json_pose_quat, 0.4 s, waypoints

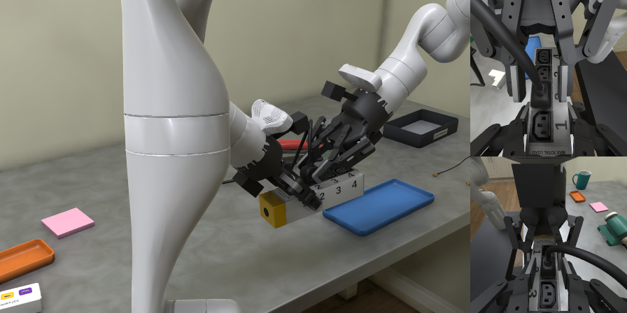R 356 -25 173, 2 76 -65, 100 -3 0, 39. L 348 9 132, -2 -71 -70, -100 3 0, 50. Camera -302 483 546, 81 -43 -40, -47 -88 0
{"right": {"position": [0.356, -0.025, 0.173], "rotation": [0.294, -0.650, -0.632, -0.301], "gripper": 0.039}, "left": {"position": [0.348, 0.009, 0.132], "rotation": [0.276, 0.642, -0.663, 0.269], "gripper": 0.050}}

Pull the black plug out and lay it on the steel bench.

{"right": {"position": [0.356, -0.024, 0.173], "rotation": [0.290, -0.654, -0.630, -0.301], "gripper": 0.000}, "left": {"position": [0.348, 0.010, 0.133], "rotation": [0.277, 0.641, -0.663, 0.270], "gripper": 0.040}}
